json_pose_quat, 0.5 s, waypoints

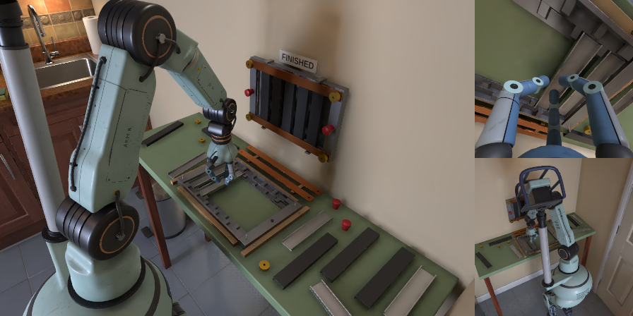R 366 116 39, 0 -1 -100, 0 100 -1, 19, tips 0 -18 146, 15 9 146, -15 9 146. Base. Camera -67 -503 677, 50 63 -59, 78 -63 -2
{"arm": {"position": [0.366, 0.116, 0.039], "rotation": [0.002, -0.001, -1.000, 0.005], "gripper": 0.019, "thumb": [0.000, -0.018, 0.146], "index": [0.015, 0.009, 0.146], "middle": [-0.015, 0.009, 0.146]}, "base": [0.000, 0.000, 0.000]}

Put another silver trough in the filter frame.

{"arm": {"position": [0.350, 0.018, 0.067], "rotation": [0.001, -0.170, -0.986, 0.003], "index": [0.015, 0.008, 0.147], "middle": [-0.014, 0.009, 0.146]}}
